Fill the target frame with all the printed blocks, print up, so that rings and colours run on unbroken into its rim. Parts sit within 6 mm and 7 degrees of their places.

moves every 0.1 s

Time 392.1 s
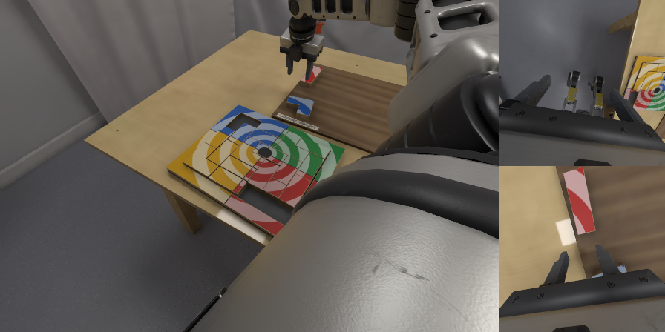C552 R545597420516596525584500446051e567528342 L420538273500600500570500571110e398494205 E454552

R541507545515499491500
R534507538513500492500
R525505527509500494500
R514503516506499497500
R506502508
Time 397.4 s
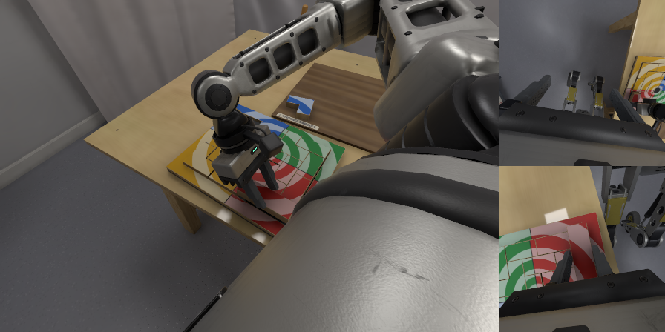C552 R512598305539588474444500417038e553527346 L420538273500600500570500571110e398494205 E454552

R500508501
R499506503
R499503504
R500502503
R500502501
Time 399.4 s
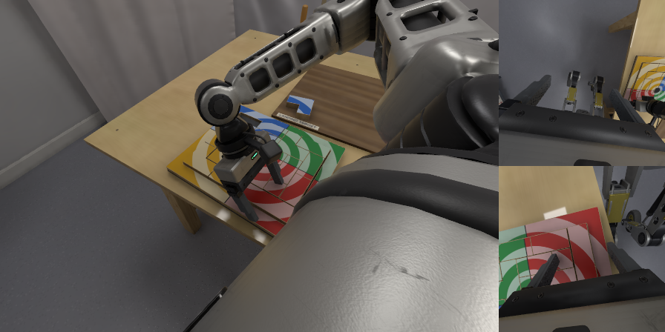C552 R511602306539588474444500417091e553529347 L420538273500600500570500571110e398494205 E454552

R503482506
R507488516501499502500
R512494531503498504500
R518495546505496507500
R521495555505495508500
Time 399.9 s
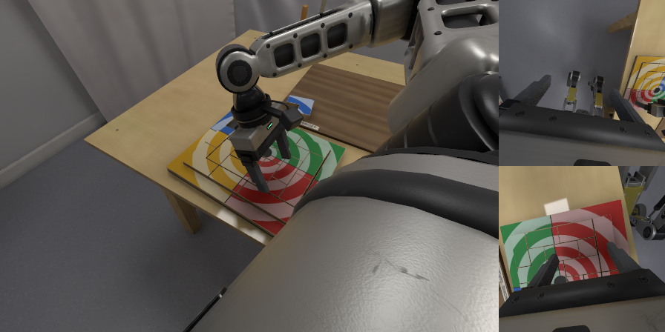C552 R518596321533592479448500415091e566528343 L420538273500600500570500571110e398494205 E454552

R522496557505495508500
R522497558505495508500
R522499558505495508500
R523501558506495508500
R522503558506495509500
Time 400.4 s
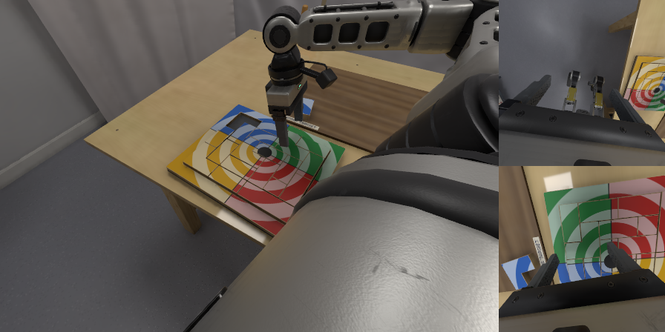C552 R528595349521597489454499411091e585533332 L420538273500600500570500571110e398494205 E454552

R522505558505495509500
R522507558505495509500
R521509556505495509500
R520509554505495508500
R516508546504496507500
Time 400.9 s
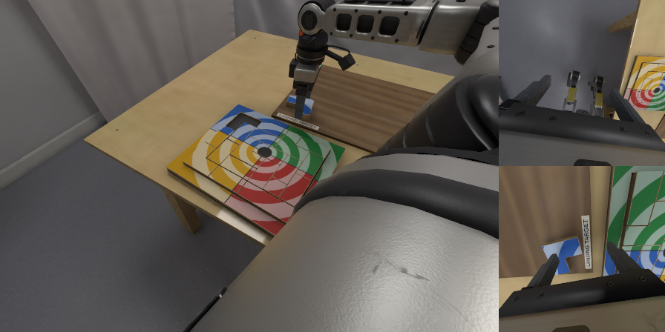C552 R541599381504600498463499407091e588534330 L420538273500600500570500571110e398494205 E454552

R511507533503497505500
R506505520502498503500
R503502509
hold
hold
hold
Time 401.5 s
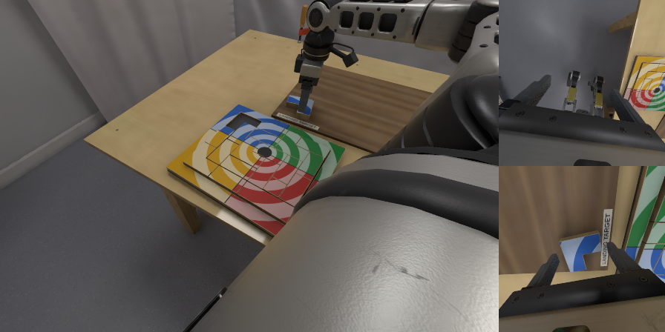C552 R543601388500600500465500406091e586533331 L420538273500600500570500571110e398494205 E454552

R500506500
R500512500500501500500
R500513500
R499509500
R499504500
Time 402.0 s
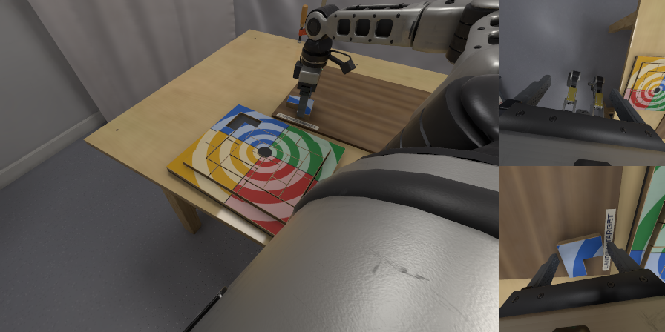C552 R543605388500600500464500407091e585534332 L420538273500600500570500571110e398494205 E454552

hold
hold
R500500500500500500460
R500500500500500500460
R500500500500500500460
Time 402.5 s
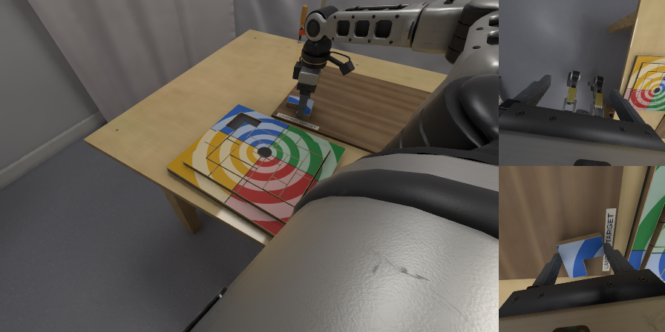C552 R543605388500600500464500407078e585534332 L420538273500600500570500571110e398494205 E454552

R500500500500500500490
R500492500500500500490
R500478500500500500490
R494473498501495500500
R484480494500486500500
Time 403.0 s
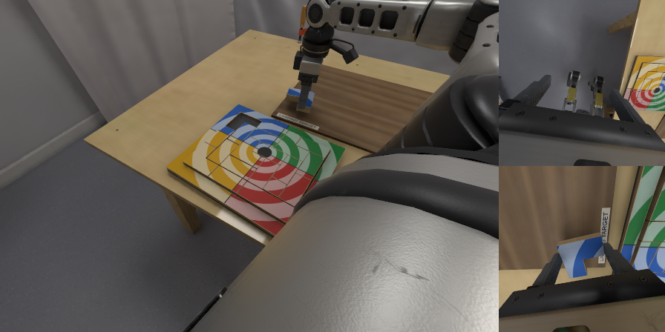C552 R542598388500600500467500406078e586533331 L420538273500600500570500571110e398494205 E454552

R471487490500474500500
R457489485500461500500
R449492481500454500500
R446496481500452500500
R447503482500453500500e471494516
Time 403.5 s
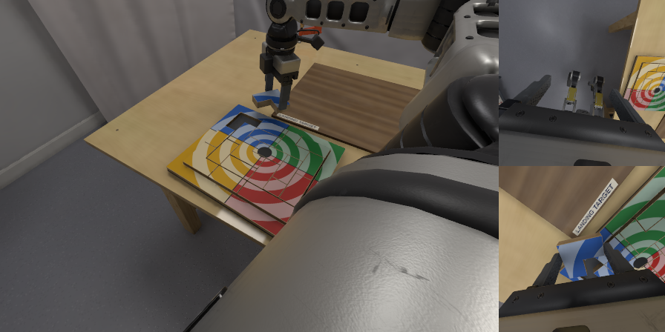C552 R517594379500600500543500410078e578532337 L420538273500600500570500571110e398494205 E454552

R449509482500455500500e469493516
R457510485500462500500
R470510489500473500500
R483507494500484501500
R493503497
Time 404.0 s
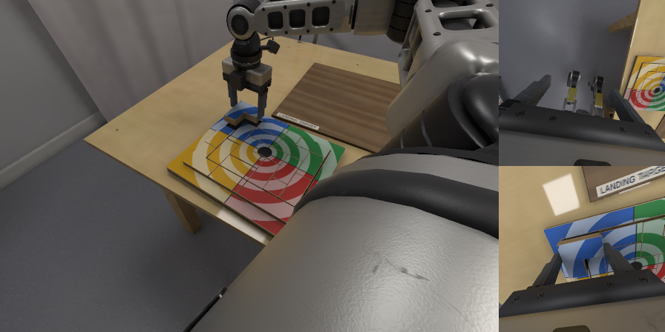C552 R500598373500600501583500444078e565530343 L420538273500600500570500571110e399494205 E454552

hold
R500500500500500500500
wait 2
R500502501
R501504501
R501507500
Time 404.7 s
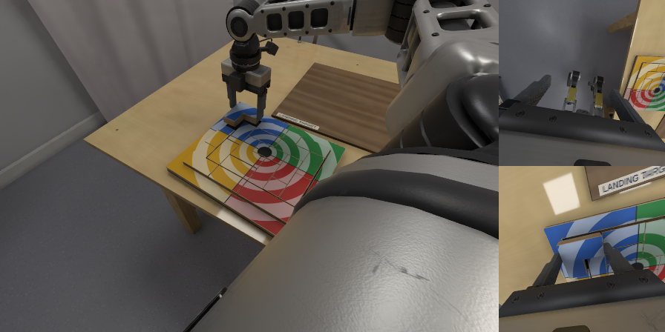C552 R500599373500600500583500444078e565530343 L420538273500600500570500571110e399494205 E454552

R500508500
R500506498
R501503496
R501502496
R500502498
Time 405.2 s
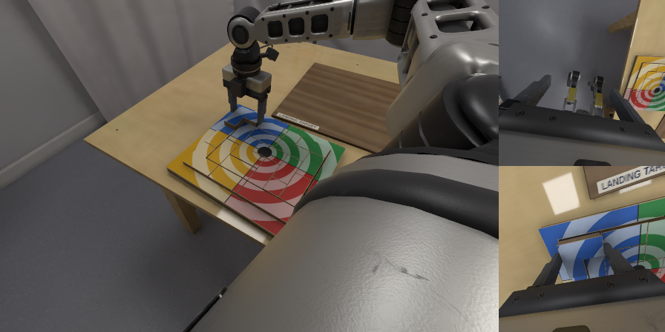C552 R501602372500600501583500444078e565531343 L420538273500600500570500571110e398494205 E454552

R500504500
R500505500
R500504501
R500502502
hold
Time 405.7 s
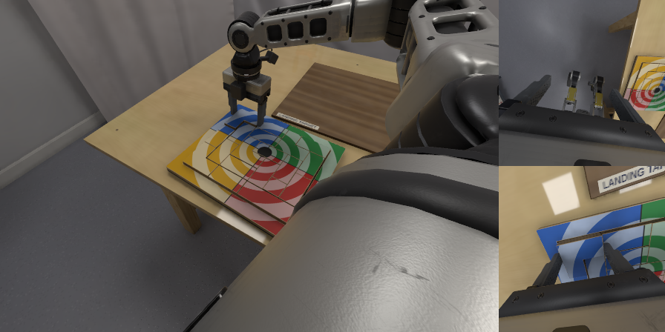C552 R501604372500600500583500444078e565531343 L420538273500600500570500571110e398494205 E454552

hold
hold
R500500500499500500513
hold
R500500500500500500500
hold
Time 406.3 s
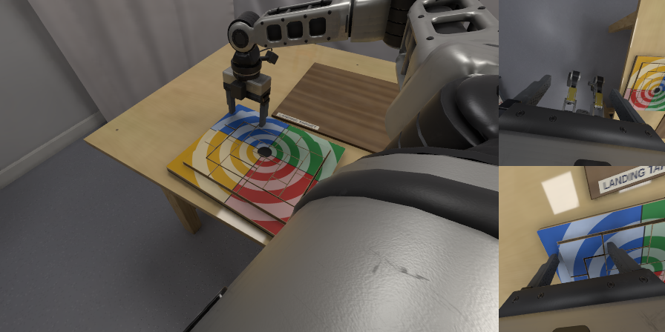C552 R501604372500600500583500444091e564531343 L420538273500600500570500571110e398494205 E454552

R500494500
R500484500
R496477496
R489475490
R480471481
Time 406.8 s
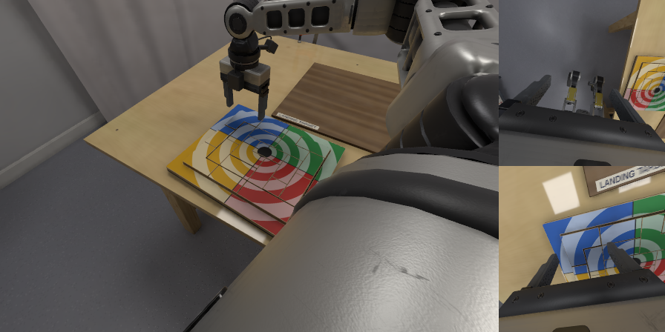C552 R499596370500600500583500444091e565530343 L420538273500600500570500571110e398494205 E454552

R472463473e485485504
R467462468
R465467466
R465475466
R467483468
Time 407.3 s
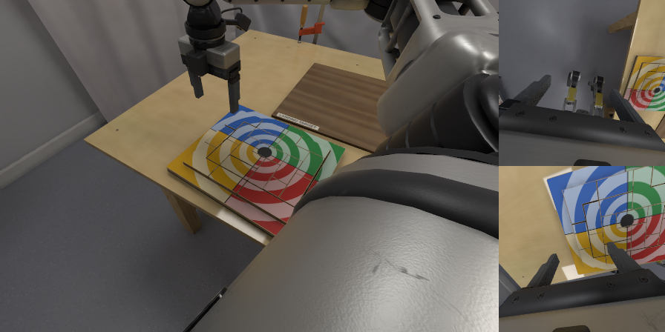C552 R484579356500600500583500444091e553523346 L420538273500600500570500571110e398494205 E454552

R473490473e474489502
R480495481
R488498489
R495500495
hold
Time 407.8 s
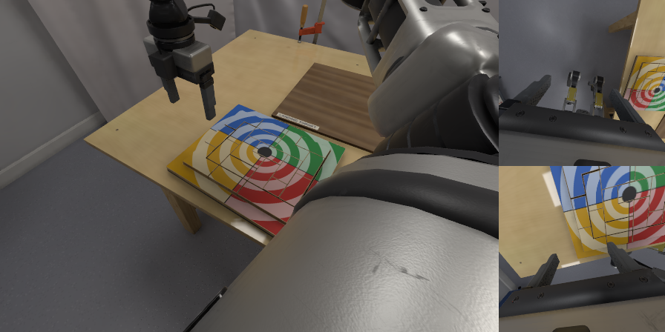C552 R472575345500600500583500444091e545519347 L420538273500600500570500571110e398494205 E454552

hold
hold
hold
hold
hold
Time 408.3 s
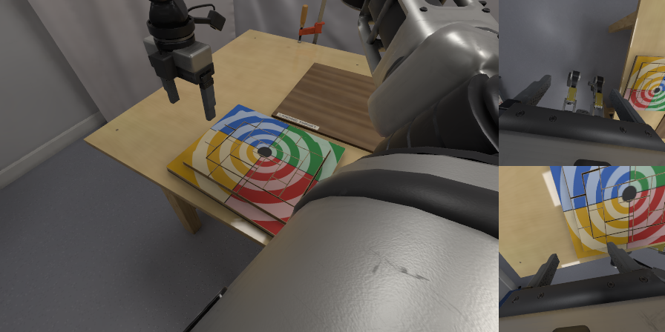C552 R472575345500600500583500444091e545519347 L420538273500600500570500571110e398494205 E454552

hold
hold
hold
hold
hold
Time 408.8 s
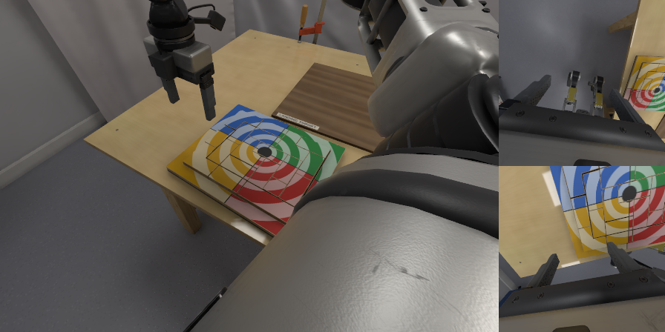C552 R472575345500600500583500444091e545519347 L420538273500600500570500571110e398494205 E454552

done
